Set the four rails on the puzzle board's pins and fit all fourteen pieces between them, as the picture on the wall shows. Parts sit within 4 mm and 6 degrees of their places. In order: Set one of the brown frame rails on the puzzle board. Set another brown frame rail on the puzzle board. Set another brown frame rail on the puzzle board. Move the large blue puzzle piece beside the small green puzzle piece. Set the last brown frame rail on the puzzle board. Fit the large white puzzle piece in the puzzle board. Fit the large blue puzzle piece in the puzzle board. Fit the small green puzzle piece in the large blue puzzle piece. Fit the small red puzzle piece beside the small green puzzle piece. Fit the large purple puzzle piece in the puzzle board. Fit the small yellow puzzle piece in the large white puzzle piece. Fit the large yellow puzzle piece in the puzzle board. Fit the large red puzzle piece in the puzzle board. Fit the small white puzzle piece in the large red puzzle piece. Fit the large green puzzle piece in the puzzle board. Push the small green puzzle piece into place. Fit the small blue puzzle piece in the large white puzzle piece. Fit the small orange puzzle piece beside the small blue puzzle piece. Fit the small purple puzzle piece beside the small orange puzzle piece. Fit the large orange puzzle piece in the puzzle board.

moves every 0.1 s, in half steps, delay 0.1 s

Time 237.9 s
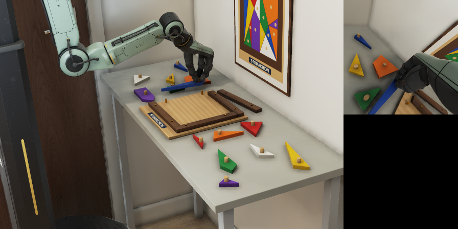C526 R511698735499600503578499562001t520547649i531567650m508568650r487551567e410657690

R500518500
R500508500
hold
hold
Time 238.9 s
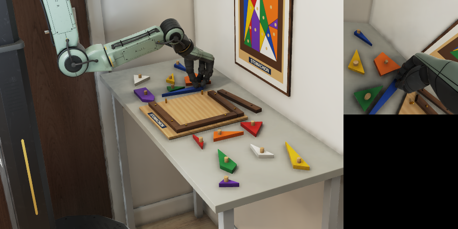C526 R512702735499600503578499562004t520546649i531569650m508569650r487551567e409657690

Rt500496500i500504500m500504500
Rt500491500i500508500m500508500r500499504
Rt500487499i500509499m500509500r500499506
Rt500488499i500505500m500505500r500497508
Rt500494499m500501500r500499507
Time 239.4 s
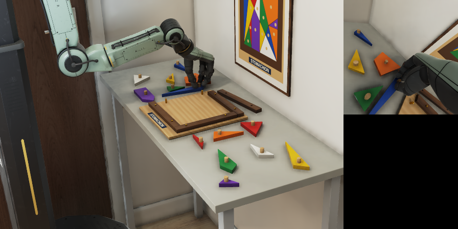C526 R512702735499600503578499562019t520538649i531575650m508577650r487550571e409657690

R500498500t500501500i500499500m500498500r500499506
R500488500e500488500
R500474500r500500502e500472500
R500460500r500500501e500462500
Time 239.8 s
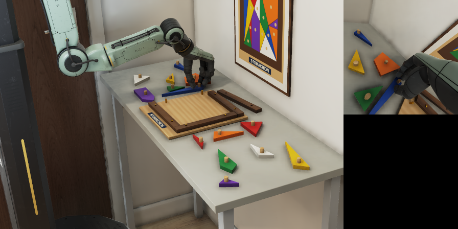C526 R511701735499600503578499562024t520534648i531577650m508577650r487548578e409656690

R500450500e502460500
R500450500e502460500
R500456500e502460500
R500462500e500460500
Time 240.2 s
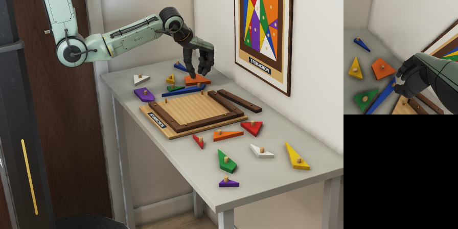C526 R512691735499600503578499562022t520535648i531576650m508577650r487548579e409648690

R500462500e500460500
R500462500e500460500
R500462500e500460500
R500468500e498460500
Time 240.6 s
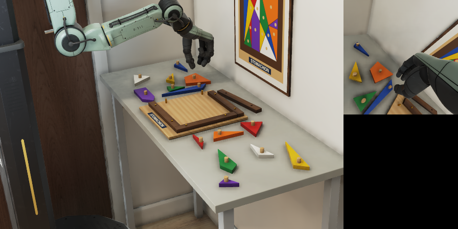C526 R512683735499600503578499562022t520535648i531576650m508577650r487548579e409639690

R500482500e498468500
hold
hold
hold
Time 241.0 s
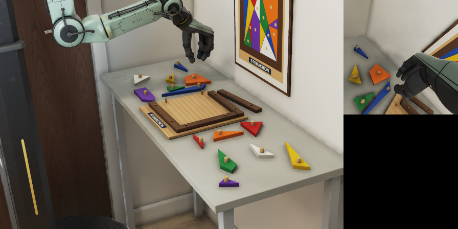C526 R512678735499600503578499562022t520535648i531576650m508577650r487548579e409632690

hold
hold
R510504490t500496500i500505500m500505500
R524510476498502500500t500492500i500508500m500508500
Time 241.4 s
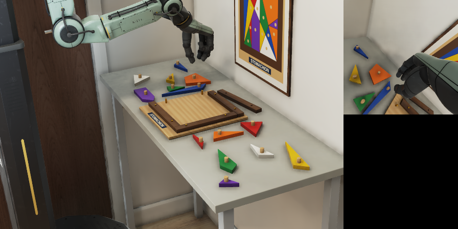C526 R512678735499600503578499562022t520535648i531576650m508577650r487548579e409632690

R548520456498504500500t500491500i500509500m500509500
R570532436498506500500
R582542422498506498500
R588548416498506498500
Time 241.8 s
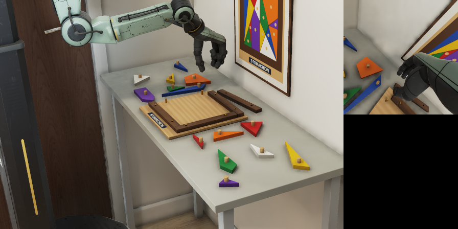C526 R522683726499600502580500560040t519527648i531585650m509586650r487548579e416632691

R582552420498506498500
R574550430498506498500
R552540450498506498500
R532526470
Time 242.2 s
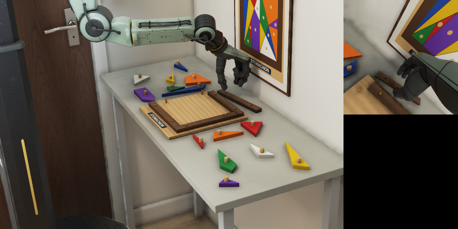C526 R542695708499600501583500556041t519526648i531586650m508586650r487548579e433628688

R514514486
hold
hold
hold
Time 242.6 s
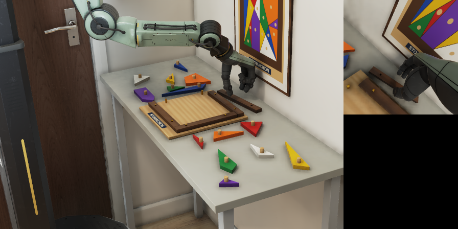C526 R544698705500600501583500555041t519526648i531586650m508586650r487548579e437626687

R500510502498500500500t500502500i500499500m500498500
R500520502t500505500i500496500m500495500
R500528502
R500532500i500496500m500495500
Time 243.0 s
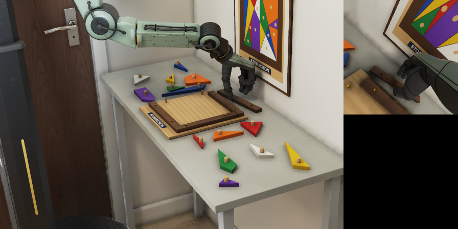C526 R544701705500600500583500555036t520529648i531584650m508583650r487548579e438626687

R500524500t500503500i500496500m500495500
R500514500t500503500i500496500m500495500
Ri500496500m500495500
R498502500t500503500i500496500m500495500
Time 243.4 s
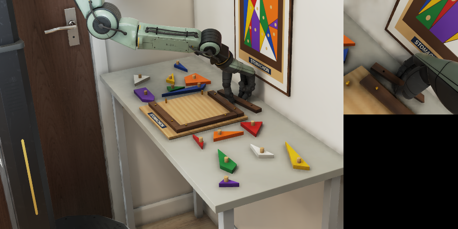C526 R544706705500600500583500555027t520532648i531579650m508577650r487548579e439626687

Rt500503500i500496500m500495500
Rt500503500i500496500m500495500
Rt500499500i500495500m499500500
Ri500495500m500501499
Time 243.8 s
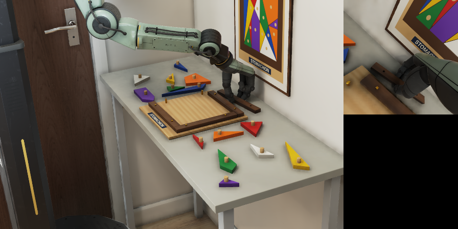C526 R544705705500600500583500555021t520533649i531575650m509573650r487548579e439626687

R500498500t500505499i499499499m500497498
R500482500t501515496i499496498m500492497r500501498
R498462500500498500500t502523494i498493497m499489496r500500496
R488446500500490500500t502524493i499490497m499488496
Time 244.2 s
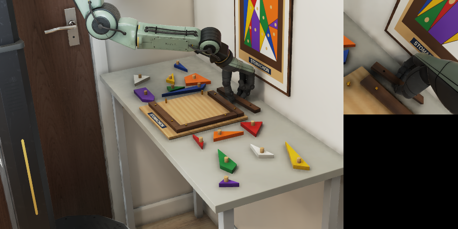C526 R544703705500600500583500555020t520534648i531573649m508573649r487549578e438626687

R474444502500478500500r500500496
R450464506500456500500t502522493r500500497
R428486510500438502500m499488495r500500497
R414496510502428502500i498490497r500501497
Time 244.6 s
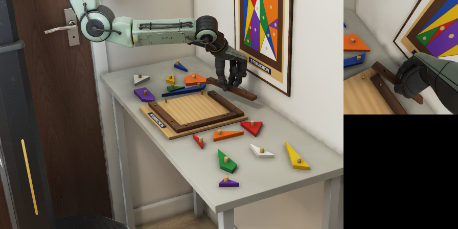C526 R538694706501600499572500570018t520535648i531573650m508573650r487548574e434628686

R406500512502420502500
R402502512502416502500r500501497
R400502512502414502500
R404500512502416504500r500501497
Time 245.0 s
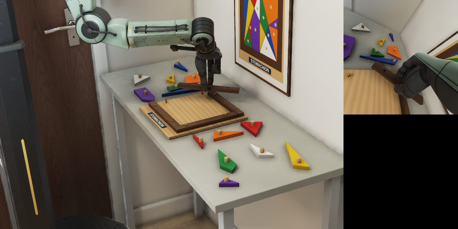C526 R518693708501600500521500598018t520535648i531573650m508572650r487549571e431629686

R412500512500424504500
R434500508500444502500
R458502504502464502500t501521493r500502499
R480500502502480504500
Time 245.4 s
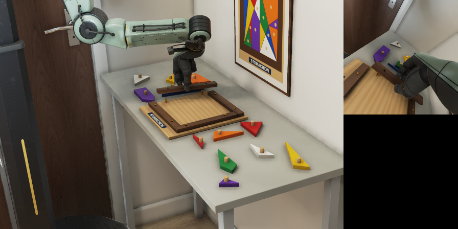C526 R498693710501600501464500593018t520536648i531573650m508572650r487550568e429629687

hold
hold
hold
R498504500500500498500
